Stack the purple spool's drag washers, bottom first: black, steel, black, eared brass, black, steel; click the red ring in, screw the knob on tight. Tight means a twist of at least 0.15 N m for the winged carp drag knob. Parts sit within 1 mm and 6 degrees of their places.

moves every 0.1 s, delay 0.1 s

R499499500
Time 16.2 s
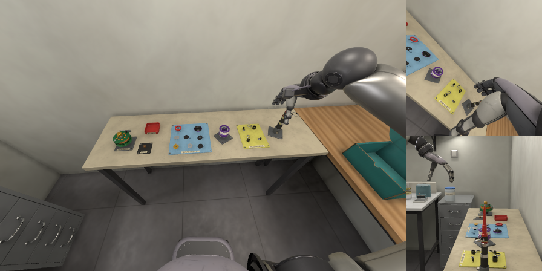C549 R561574336500600500500500600080t513490603i518589604m503590605r489590602e600550251

B504502505
B514509518
B528518535
B539526550
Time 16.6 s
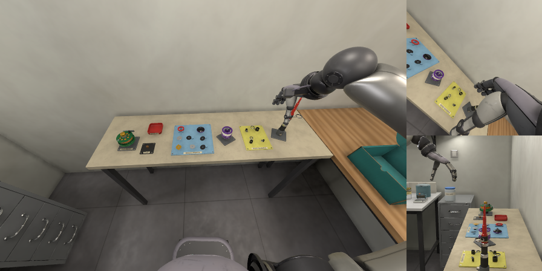C549 R561573336499600501500499600080t513490603i518589604m503590605r489590602e599551254

B545531559
B546532561
B543529555
B534523544
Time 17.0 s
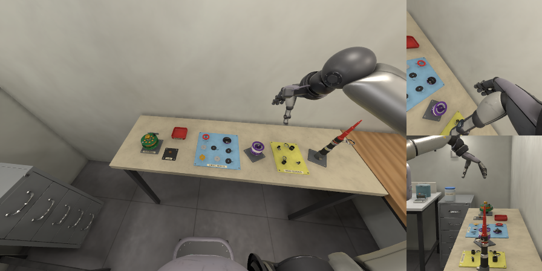C549 R561574336500600499500501600080t513490603i518589604m503590605r489590602e601550250

B521514528
R501498495
hold
hold
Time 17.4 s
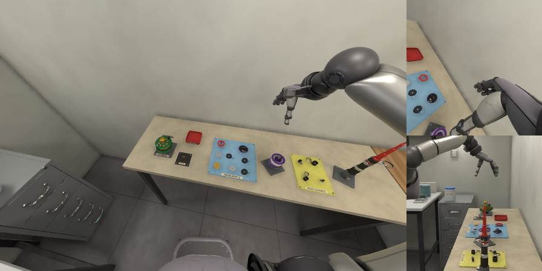C549 R561574335500600500500500600080t513490603i518589604m503590605r489590602e601551250

hold
hold
hold
hold
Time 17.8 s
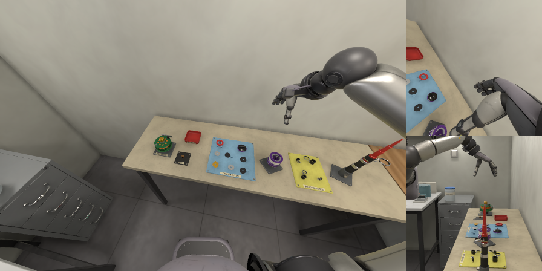C549 R561574336500600500500500600080t513490603i518589604m503590605r489590602e601550251

hold
hold
Ri499500500m500492500r500497501
Ri497500500m500471494r500480500
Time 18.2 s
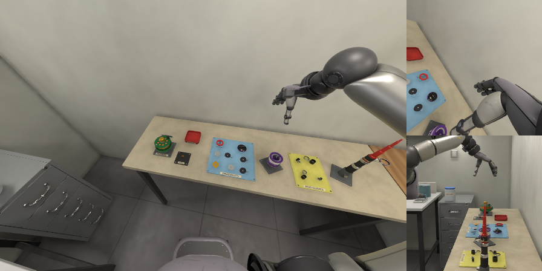C549 R561574336500600500500500600080t513490603i518589604m503588605r489590602e600550251

Ri496500500m501453476r501451484
Ri496500500m502457464r502449462
Rm502475466r502465456
Rr501489471
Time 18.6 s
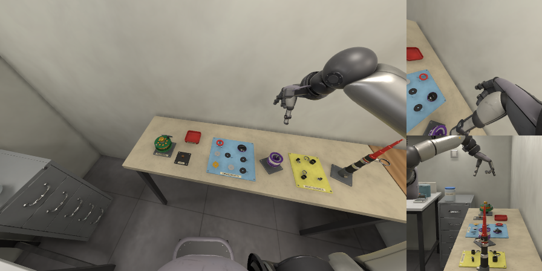C549 R561574336500600500500500600061t513490603i513588604m505538573r491535570e600550251

Rr501498489
Rm500500495r500500495
R496502501t500505501i500494501r500501496
R488510504500498500500t500510499i500489495
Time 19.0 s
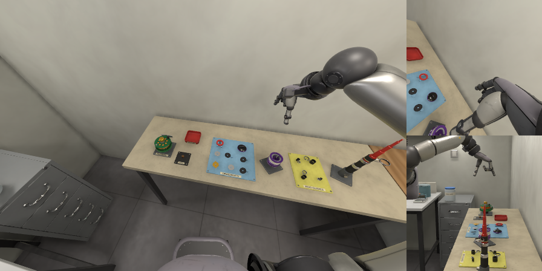C549 R561574336500600500500500600058t513490603i513586605m505537563r492533557e600550251

R479521507500497500500t500512495i500488491
R470534511500496500500t500513489i500491489
R466544513500495500500t500511488i500492489
R464551513500495500500t500512491i500491494
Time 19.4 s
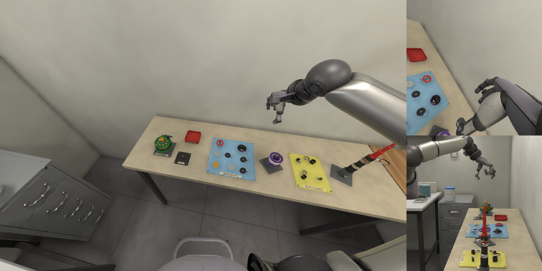C549 R553583339500600500496500600035t513507595i513571595m505537562r491534556e598549255

R464554513500495500500t500505499i500495499r500500499
R464555512500495500500t500498500i500502499e488503527
R464554512501495500500t500503499i500498499e486504530
R464554512501495500500t501515494i502485494m500500499r500500499e484506532
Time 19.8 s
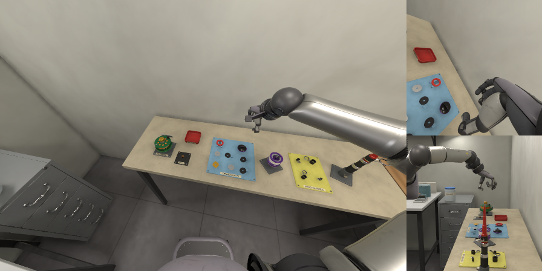C549 R541601343500600500490500600029t513510593i513567592m505537562r491534555e594549264

R465552512501496500500t500501498i500499499m500499500r500499500e481506533
R469547511500496501500t500500499i500501500r500500501
R475537509500497501500i499506502m500500501r500500501
R484525505
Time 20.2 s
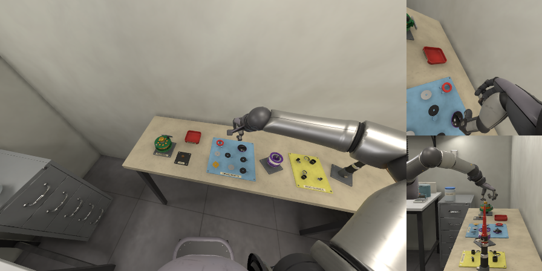C549 R531617347500600500486500599022t513515590i513564591m505536562r491534556e588551274

R492515501
hold
hold
hold
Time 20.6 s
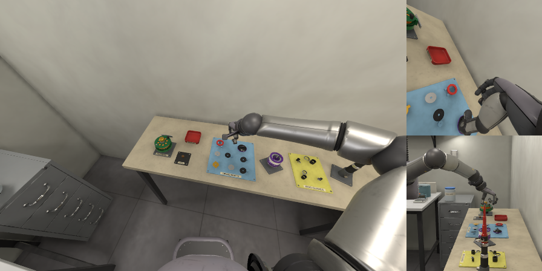C549 R529621347500600500485500599023t513515590i513564591m505537563r491534556e586552276

hold
hold
hold
R499498499
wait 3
R499509499500507500500
R500520498500514500500
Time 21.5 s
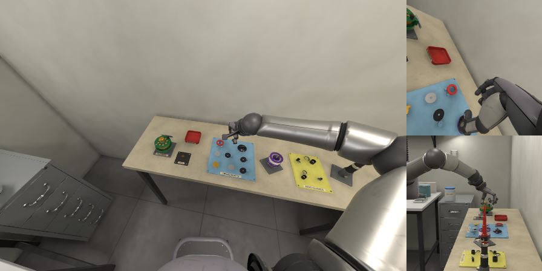C549 R529621347500600500485500599023t513515590i513564591m505537563r491534556e586552276

R500533497500519499500
R501541496500521499500
R501545496500522500500e487520520
R501546496500522500500e486524521
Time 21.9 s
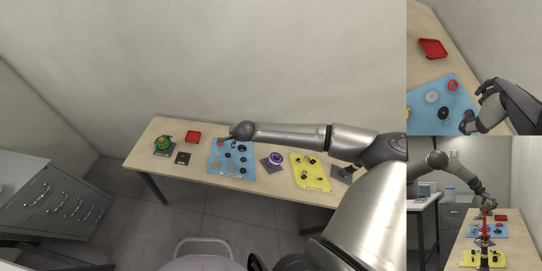C549 R530632346500600500506500600023t513515590i513564591m505537563r491534556e582556282

R501542497501521500500
R501535497501518500500
R500526498
R499518498500506500500
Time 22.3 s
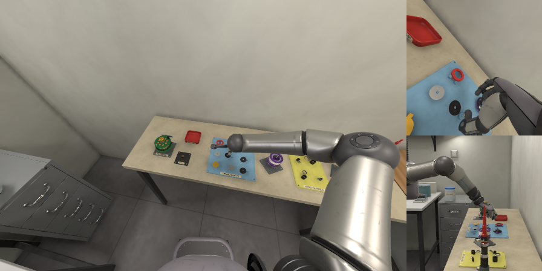C549 R530646345500600500529500596023t513515590i513564591m505537563r491534556e578563287

R499510499
R499505499
hold
hold
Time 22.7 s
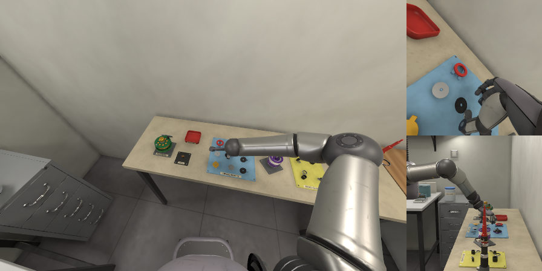C549 R531650345500600500532500595023t513515590i513564591m505537563r491534556e577565288

hold
R497509499
R496518498
R496520498
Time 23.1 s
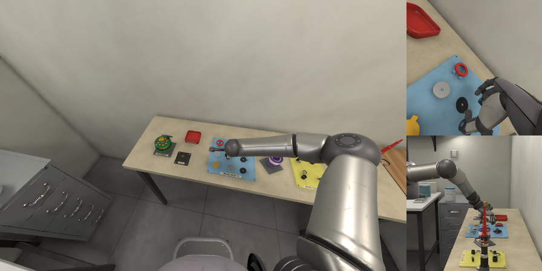C549 R530652345500600500532500595023t513515590i513564591m505537563r491534556e576566289

R498515499
R499509499
R499506499
hold
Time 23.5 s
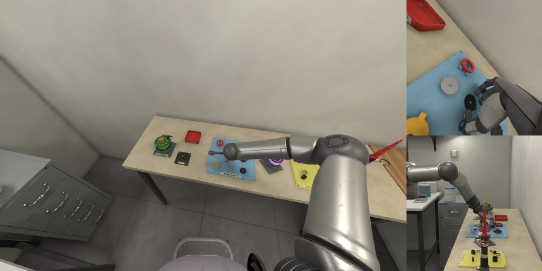C549 R530656345500600500532500595022t513515590i513564591m505537563r491534556e575568290

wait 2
R499499499
R499497498t501503500i501496500
Rt501504500
R499498499i501495500
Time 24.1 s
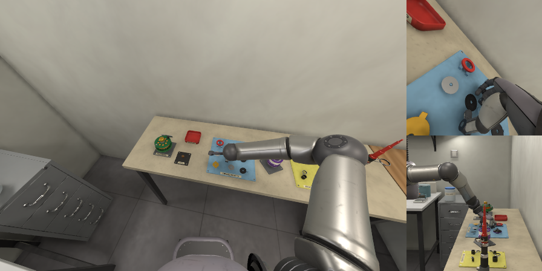C549 R530656344500600500532500595021t514516590i514562591m505537563r491534556e575568290

Rt500503500i500496500
Rt500502500i500496500
Rt500502500i500496500
Rt500503500i500496500
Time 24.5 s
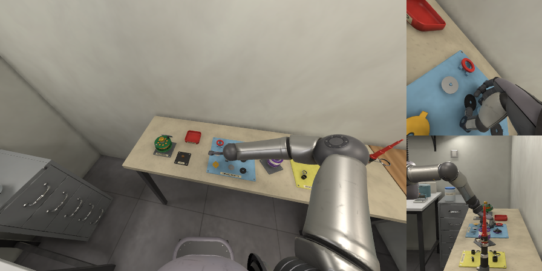C549 R530656344500600500532500595014t514520590i514557591m505537563r491534556e575568290

Rt500503500i500496500
Rt501503500i501496500
Rt501503500i501496500
Rt500503500i500495500
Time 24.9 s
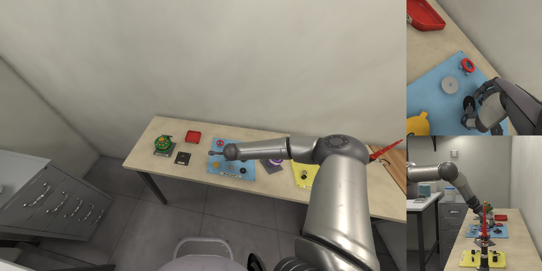C549 R530656344500600500532500595009t514523590i515553591m505537563r491534556e575568290

R499498500t500503500
R499495499t500503500i500495500
R501487499500497500500t500503500i500495500
R504476498500491500500t500503500i501495500
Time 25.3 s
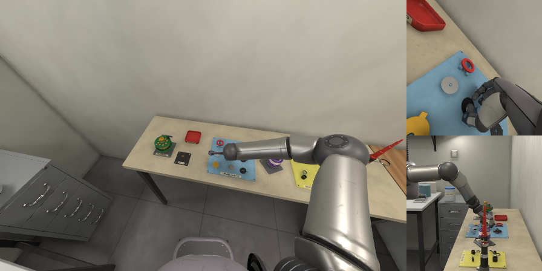C549 R530655344500600500531500595002t515527590i515547592m505537563r491534556e576567290

R511464497500485500500t500504500i501495500
R519454495500482500500t500504500e533477467
R526449493500481500500t500504500
R533449491500481500500t500504500
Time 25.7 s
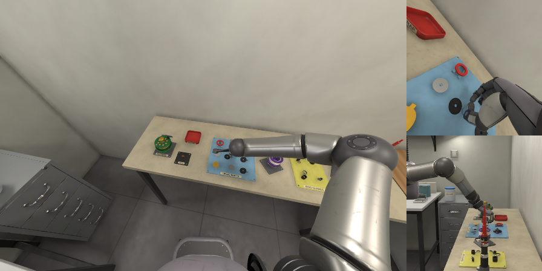C549 R534644344500600500516500599000t515530591i516543592m505537563r491534556e585560281

R539453489500481500500t500504500
R545457488500481500500t500505500
R549464487500480500500t500501499i500498499
R553471487500480499500t500502498i500497498m500500498r500500498
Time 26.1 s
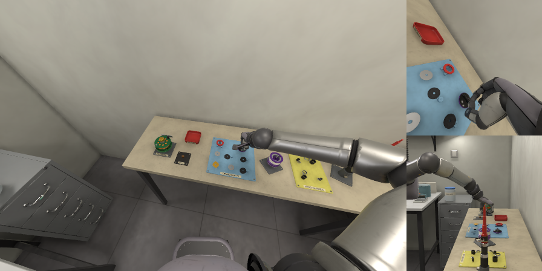C549 R547628341500600500495500600000t514534591i516543592m505537563r491534556e598557263

R556480486501480499500m500500497
R558488485501480499500r500500497
R557500485500480500500m500500497
R555514486500480500500r500500498
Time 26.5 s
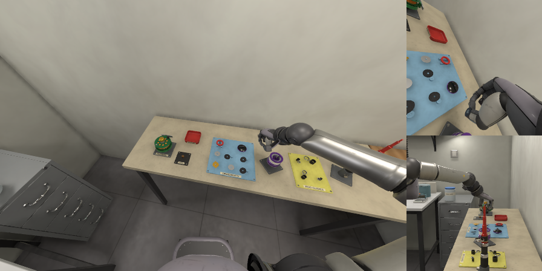C549 R566622337500600500473500596000t514533590i516542591m505537560r491534553e606567246

R546525488500481499500m500500498r500501498
R534532491500483499500
R520530495500487499500m500500499
R510524498
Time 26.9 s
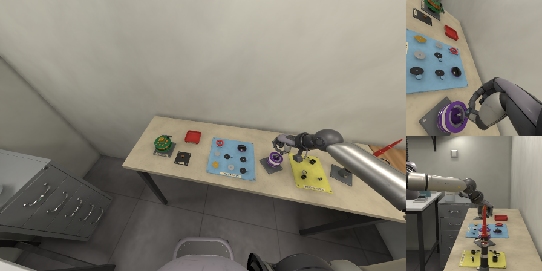C549 R581630333499600500454500589000t514533590i516542591m505537558r491535551e608573242

R503516499
hold
hold
R499500500
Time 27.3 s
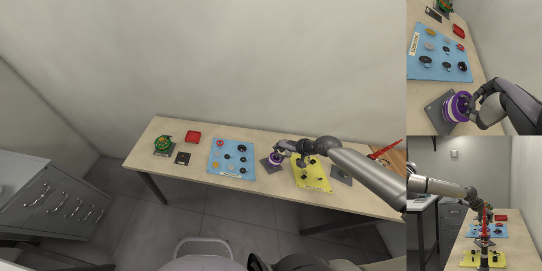C549 R583635333500600500450500587000t514533590i516542591m505537557r491535551e608573243

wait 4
Rt500500499i500500499
R499498500t500492501i499509500m500500502r500499502
R499497500t500484502i498519501m500500504r500499504
R499495500t499482501i497521500m500500505r500499504
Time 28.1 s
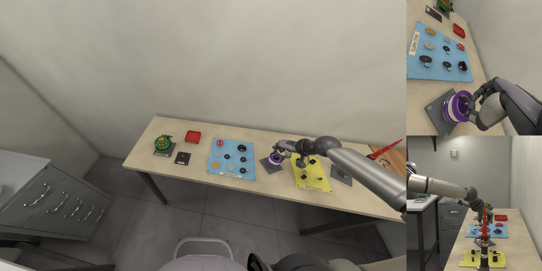C549 R583635333500600500450500586004t514527591i515550592m505537559r491534553e607573243

R499492500m500499503
R497490500500501500500t499494499m500500502
R488493502500507500500i500502500
R477499504500514500500i500499500
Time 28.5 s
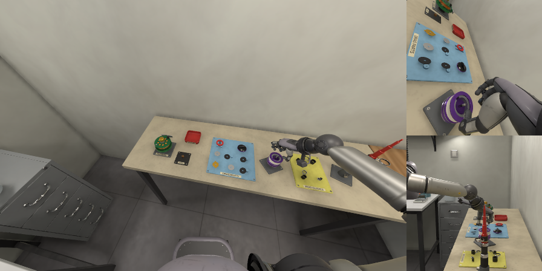C549 R582633333500600500452500588023t513515591i513565591m505536563r491534555e608573243

R464506507500519499500e497489514
R454510509500521500500i500499500
R448512510500522500500
R446514510500522501500
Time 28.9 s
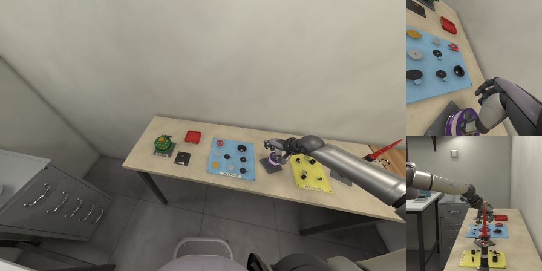C549 R569636336501600499472501596023t513515591i513564591m505537563r491534555e606568249

R445515510501522501500
R446516511501522501500
R445515511501523501500
R446516511501523501500
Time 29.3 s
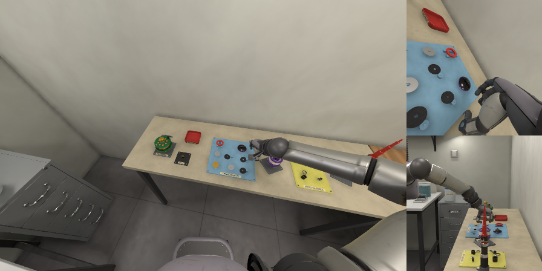C549 R552641339501600499497501600023t513515591i513564591m505537563r491534555e597562266

R446516511501523500500
R448517510501522500500
R453515509501520500500
R461514507501517501500e464512534
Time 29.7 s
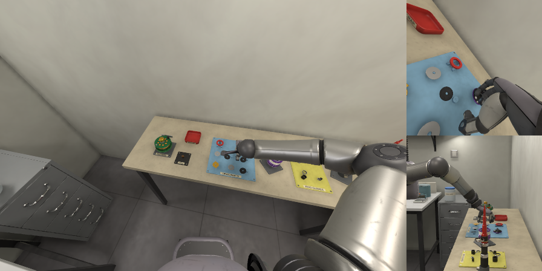C549 R535647342501600500522500598023t513515591i513564591m505537563r491534555e583563283

R475513504500512501500e475511522
R487512501e487512512
R495508500500502500500e495506505
hold
